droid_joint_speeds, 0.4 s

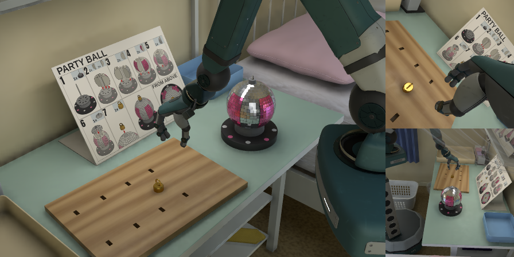R joints 35 32 128 -16 -1, 460 -258 151, -2 0 -100, 83 -56 -2, 44, tips 15 18 124, 23 77 125, 7 76 125. Torso joints 691. Base. Camera 351 734 833, 5 -84 -55, -100 -5 -1

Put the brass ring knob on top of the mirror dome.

[-0.25, 0.38, -0.18, -0.20, -0.01, 0.54, 0.000, 0.000, 0.000, 0.000, 0.000, 0.000, 0.000, 0.000, 0.000, 0.000, 0.000, 0.000, 0.000]
